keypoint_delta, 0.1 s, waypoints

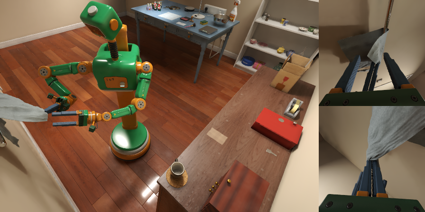R -507 588 498, -2 -49 -87, -39 81 -44, 2. L -457 605 468, -88 -32 -36, 29 -95 12, 58. Camera 1554, 3 72 69, 100 -5 0

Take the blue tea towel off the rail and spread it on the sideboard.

R501501500496502498500494502 L480492493498503496501504496
